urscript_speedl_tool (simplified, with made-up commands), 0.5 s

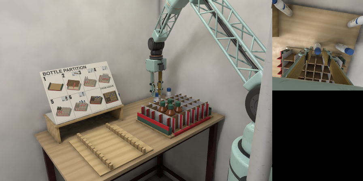R 126 486 1418, 0 100 0, 78 0 62, 48. Camera 620, -1 31 95, 100 4 0

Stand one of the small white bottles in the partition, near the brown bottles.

speedl(in_tool([0.000, 0.000, 0.000, 0.00, 0.00, 0.00]), a=5)
rq_move(226)
